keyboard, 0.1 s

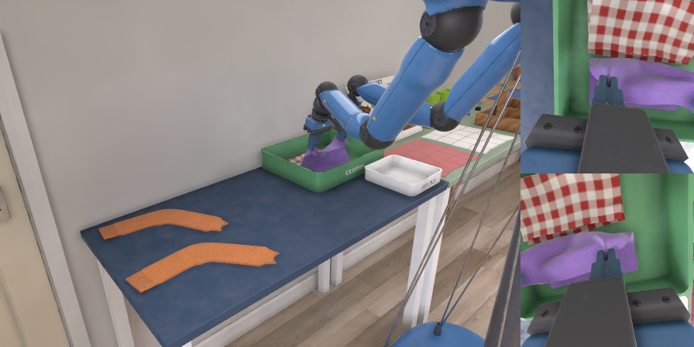R 301 530 1504, -17 95 25, 81 0 59, 5. L 174 530 1410, -18 95 25, 81 0 59, 4. Base. Camera 1477, -2 41 91, 100 4 0

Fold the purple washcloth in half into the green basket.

R> a7 f12 w9 k1 l1 x5 L> a7 f12 w9 k1 l1 x4
